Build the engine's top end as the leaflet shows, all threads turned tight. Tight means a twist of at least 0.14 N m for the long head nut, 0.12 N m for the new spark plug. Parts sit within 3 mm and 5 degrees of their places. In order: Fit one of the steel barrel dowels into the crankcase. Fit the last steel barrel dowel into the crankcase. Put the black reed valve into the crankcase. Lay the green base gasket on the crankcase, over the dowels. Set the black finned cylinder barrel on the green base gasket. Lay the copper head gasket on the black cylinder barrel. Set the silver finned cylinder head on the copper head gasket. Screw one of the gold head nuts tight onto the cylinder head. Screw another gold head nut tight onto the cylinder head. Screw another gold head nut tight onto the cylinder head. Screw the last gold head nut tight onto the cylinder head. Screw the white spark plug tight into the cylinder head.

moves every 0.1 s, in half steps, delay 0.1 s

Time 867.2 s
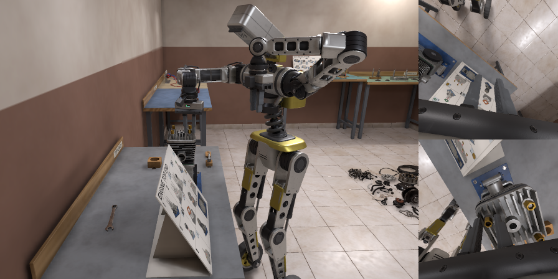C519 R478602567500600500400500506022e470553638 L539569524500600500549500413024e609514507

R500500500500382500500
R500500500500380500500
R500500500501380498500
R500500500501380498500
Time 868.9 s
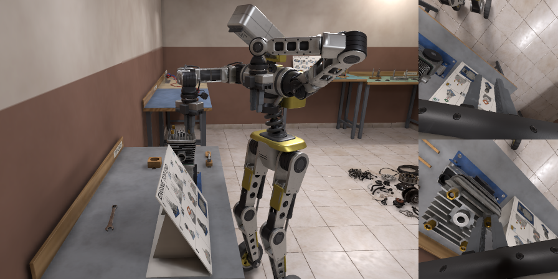C519 R478602567500600500583500444012e470553638 L539569524500600500549500413024e609514507

R500500500500592500500
R500500500500614500500
R500500500500620500500
R500500500500620500500
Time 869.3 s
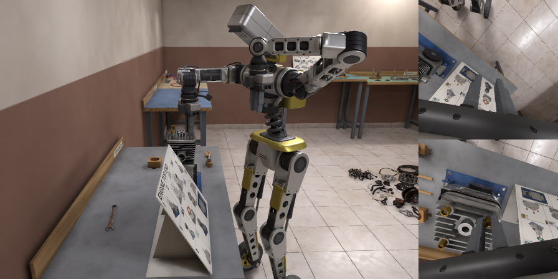C519 R478602567500600500541500409012e470553638 L539569524500600500549500413024e609514507

R500500500500620500500
R500500500501620503500
R499500502502620501500
R499500502500618500500
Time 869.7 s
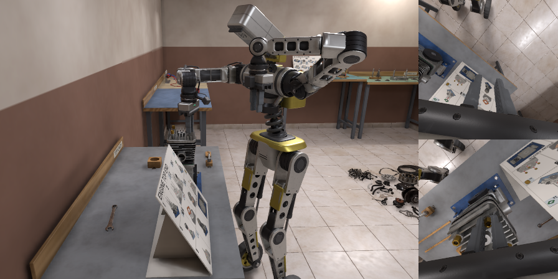C519 R478602567500600500456500410012e470553638 L539569524500600500549500413024e609514507

R499500502500618500500
R499500502500620500500
R500500500502620501500
R499500502502620501500
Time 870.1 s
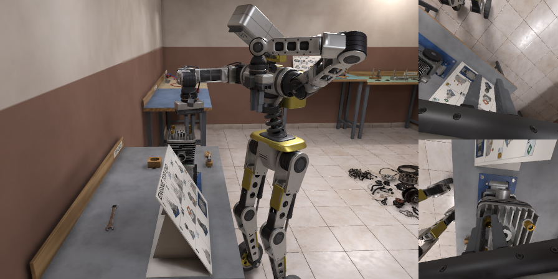C519 R478602567500600500403500476012e470553639 L539569524500600500549500413024e609514507

R499500502502620501500
R499500502500620500500
R499500502499620502500
R500500500502620501500
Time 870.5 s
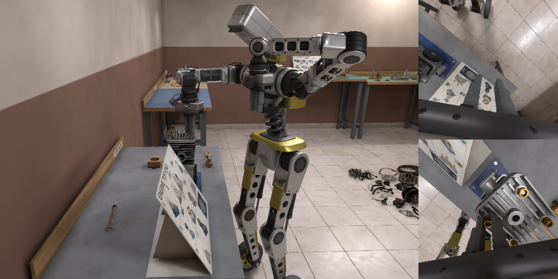C519 R477602567500600500419500559012e470553639 L539569524500600500549500413024e609514507

R500500500502618501500
R500500500502618501500
R500500500500620500500
R500500500502620501500
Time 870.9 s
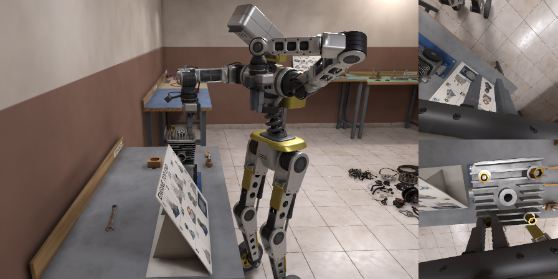C519 R477602567500600500493500600012e470553638 L539569524500600500549500413024e609514507

R500500500502620501500
R500500500501620503500
R500500500499612502500
R500500500500570500500
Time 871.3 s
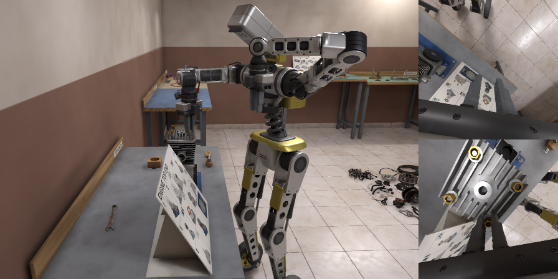C519 R477602567500600500572500569012e470553638 L539569524500600500549500413024e609514507

R500500500500526500500
hold
hold
R500500500500500500510
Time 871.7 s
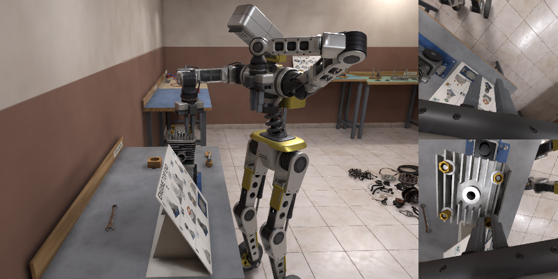C519 R477602567500600500590500543012e470553638 L539569524500600500549500413024e609514507

hold
hold
hold
R500500500500492500500
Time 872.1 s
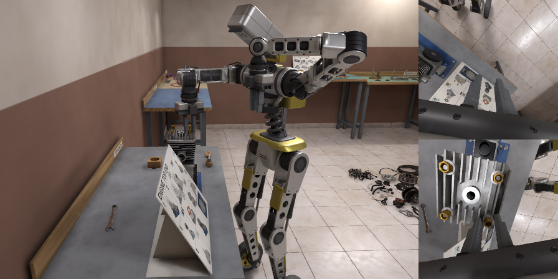C519 R477602567500600500590500543022e470553638 L539569524500600500549500413024e609514507

R500500500500452500500
R500500500500408500500
R500500500500386500500
R500500500500382500500
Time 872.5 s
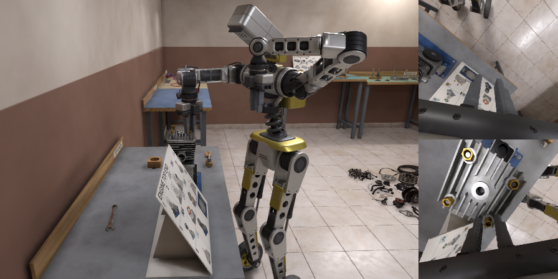C519 R477602567500600500563500578022e470553638 L539569524500600500549500413024e609514507

R500500500500380500500
R500500500500380500500
R500500500501380498500
R500500500501380498500
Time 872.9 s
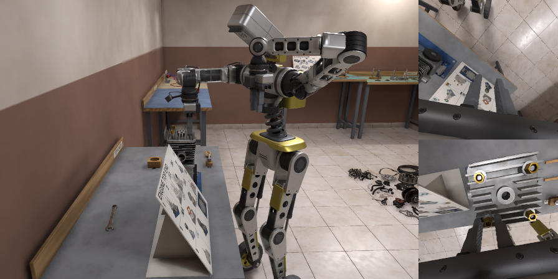C519 R478602567500600500481500598022e470553638 L539569524500600500549500413024e609514507

R500500500500380500500
R500500500500380500500
R500500500500382500500
R500500500500382500500
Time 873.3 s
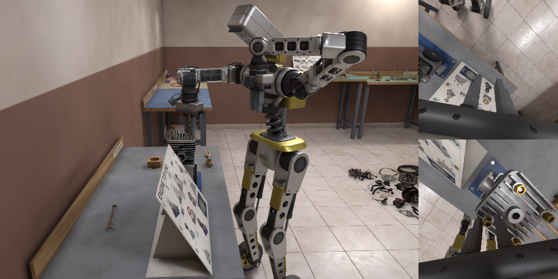C519 R477602567500600501412499548022e470553638 L539569524500600500549500413024e609514507

R500500500498380499500
R500500500499380497500
R500500500501380498500
R500500500500380500500
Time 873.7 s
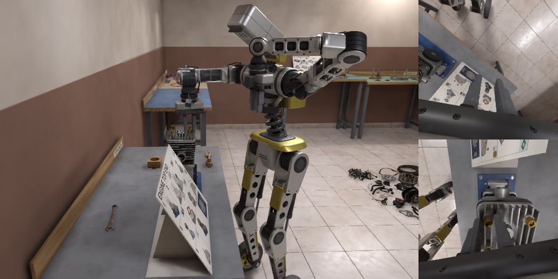C519 R477602567500600500407500464022e470553638 L539569524500600500549500413024e609514507

R500500500500382500500
R500500500500382500500
R500500500500380500500
R500500500500380500500
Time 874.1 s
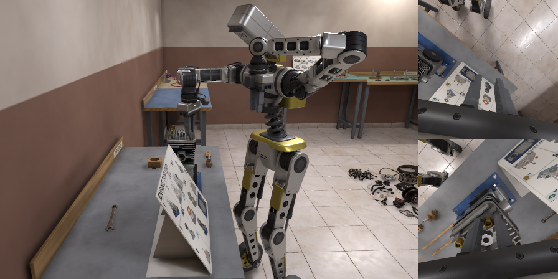C519 R478602567500600500468500405022e470553638 L539569524500600500549500413024e609514507

R500500500500382500500
R500500500501382498500
R500500500501380498500
R500500500500388500500
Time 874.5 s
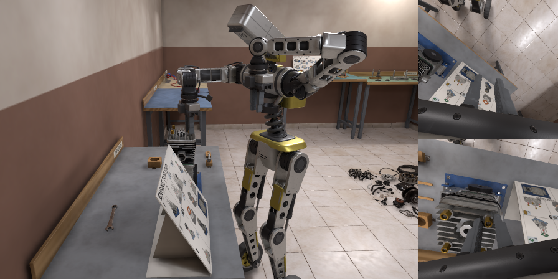C519 R477602567500600501551501414022e470553638 L539569524500600500549500413024e609514507

R500500500500428500500
R500500500500472500478
hold
hold
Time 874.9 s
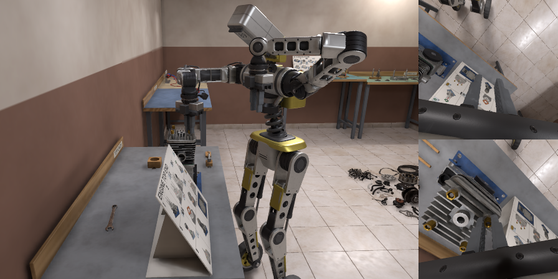C519 R478602567500600500583500444012e470553638 L539569524500600500549500413024e609514507

hold
R500500500500508500500
R500500500500546500500
R500500500500588500500
R500500500500608500500
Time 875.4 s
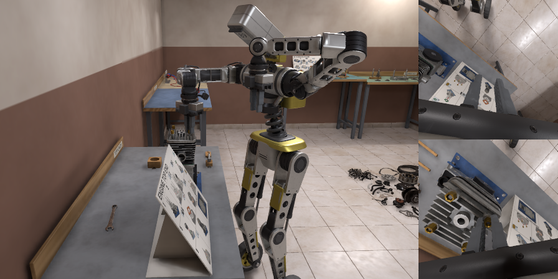C519 R478602567500600500575500433012e470553638 L539569524500600500549500413024e609514507

R500500500500612500500
R500500500500614500500
R500500500500614500500
R500500500500612500500
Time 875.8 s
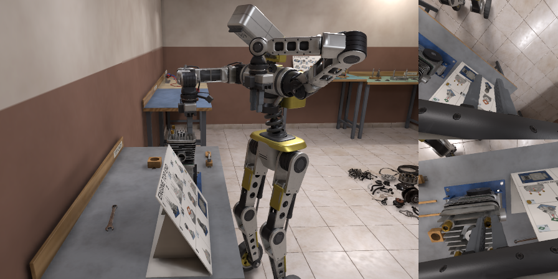C519 R478602567500600500503500400012e470553638 L539569524500600500549500413024e609514507

R499500502500612500500
R499500502502612501500
R499500502502612501500
R499500502502612501500
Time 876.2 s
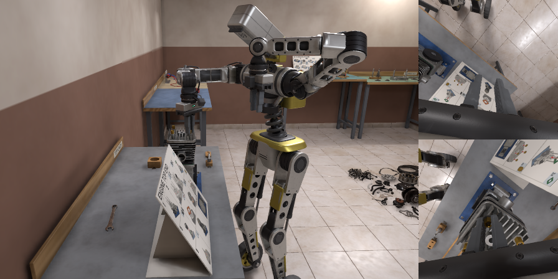C519 R478602567500600500429500430012e470553638 L539569524500600500549500413024e609514507

R499500502501614503500
R499502502502614501500
R499502502502612501500
R499502502502612501500
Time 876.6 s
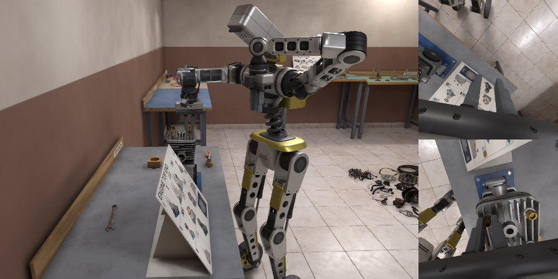C519 R477602567500600500400500505012e470553638 L539569524500600500549500413024e609514507

R499502502502612501500
R499502502502612501500
R500502500502610501500
R500502500502590501500
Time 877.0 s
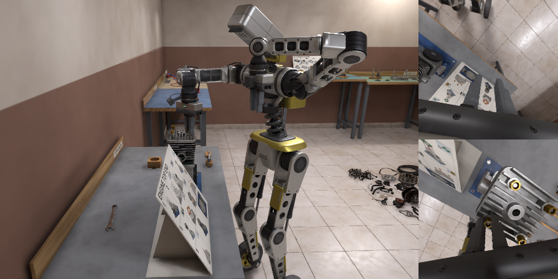C519 R477602567500600500435500576012e470553639 L539569524500600500549500413024e609514507

R500500500502566501500
R500500500502554501500
R500500500500554500500
R500500500500554500500
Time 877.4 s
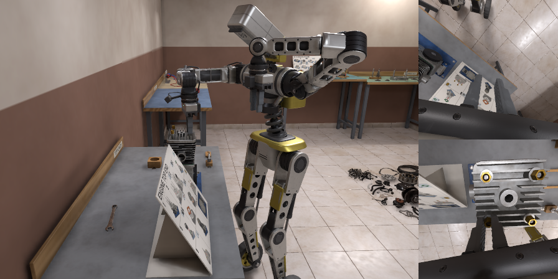C519 R477602567500600500483500599012e470553638 L539569524500600500549500413024e609514507

R500500500500554500500
R500500500502554501500
R500500500502552501500
R500500500500534500500
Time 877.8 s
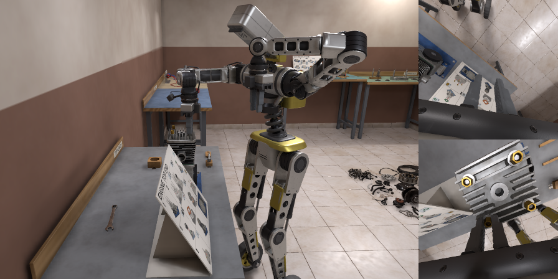C519 R478602567500600500521500598014e470553638 L539569524500600500549500413024e609514507

hold
hold
R500500500500500500510
hold
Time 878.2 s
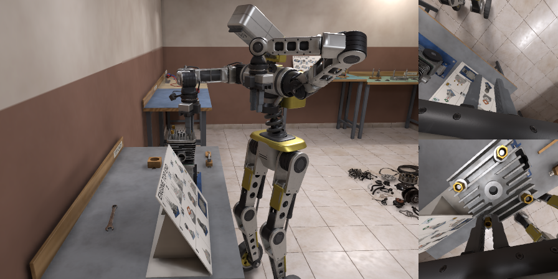C519 R478602567500600500535500594014e470554638 L539569524500600500549500413024e609514507

hold
hold
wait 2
R499480506500486500500
R498460512500466500500
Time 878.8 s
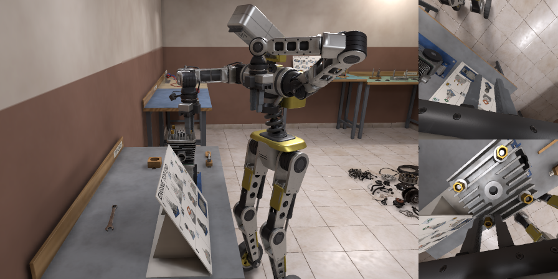C519 R478602567500600500535500594024e470554638 L539569524500600500549500413024e609514507

R496456528500444500500
R494466544500428500500
R491478557500420500500
R492488564500418500500
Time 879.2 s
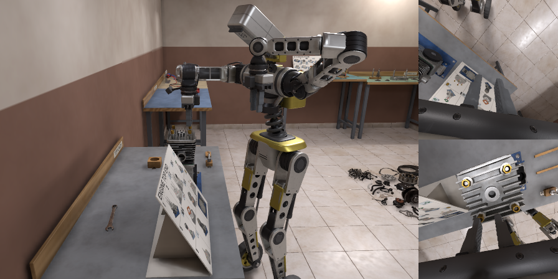C519 R477594573500600500499500600024e469550644 L539569524500600500549500413024e609514507

R494498568500418500500
R496506569501420498518
R496518569501420498500
R499526568500418500500
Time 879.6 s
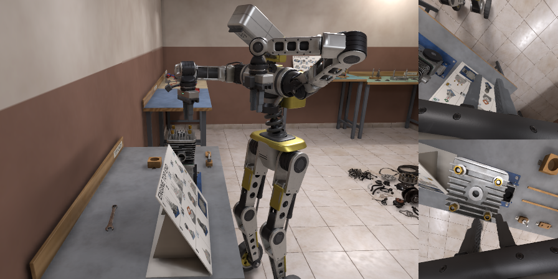C519 R475593587500600500443500582041e466551657 L539569524500600500549500413024e609514507

R501534567500418500500
R504540566502418501500
R508548564503418499500
R510554560501418498500
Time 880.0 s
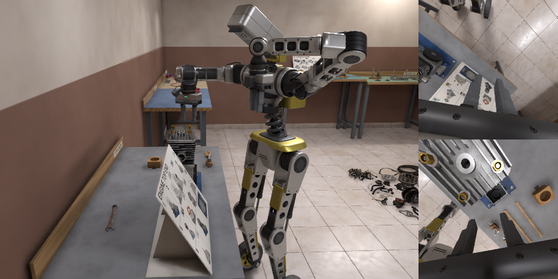C519 R475600601500600500406500535042e466555672 L539569524500600500549500413024e609514507

R513558558501420498500
R516558557500420500500
R520560555500418500500
R521562553500418500500
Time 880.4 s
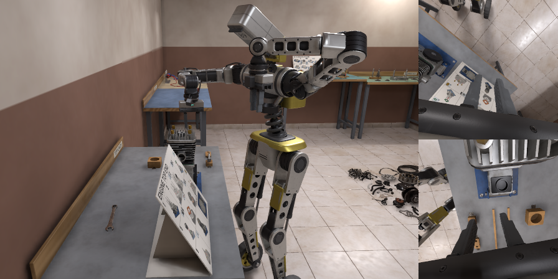C519 R478612614500600500403500477042e468561685 L539569524500600500549500413024e609514507

R523562549500418500500e519512547
R527562547501418498500
R529560546501418498500
R529558546500418500500
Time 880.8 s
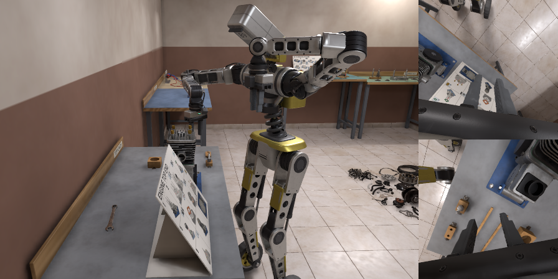C519 R483626625500600500433500426042e472564695 L539569524500600500549500413024e609514507

R530556544500418500500
R534554542500420500500
R535552540500420500500
R535548540501420498500
